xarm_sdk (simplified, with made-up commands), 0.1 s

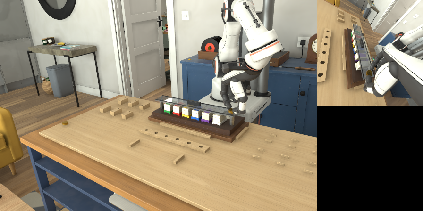R 495 235 943, 0 1 -100, -62 -79 -1, 13, tips 24 42 155, 25 90 157, 9 62 102, -14 57 90, -31 56 81. Base. Camera 1372 619 1358, -71 -60 -37, -62 78 -7
arm.set_servo_cartesian([494.6, 235.1, 942.8, -179.7, 0.3, -38.1])
arm.set_gripper_position(80)
arm.move_thumb(24.2, 41.8, 154.7)
arm.move_index(24.8, 90.3, 156.6)
arm.move_middle(9.4, 61.5, 101.5)
arm.move_ring(-14.2, 57.0, 89.5)
arm.move_little(-30.6, 55.6, 81.0)
base.move(0.0, 0.0, 0.0)

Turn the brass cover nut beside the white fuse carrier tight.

arm.set_servo_cartesian([494.8, 233.9, 943.8, -179.9, -0.2, -10.1])
arm.set_gripper_position(79)
arm.move_thumb(24.4, 42.0, 154.9)
arm.move_index(24.9, 90.3, 156.8)
arm.move_middle(8.4, 61.8, 104.6)
arm.move_ring(-14.2, 57.1, 92.0)
arm.move_little(-29.7, 55.7, 83.5)
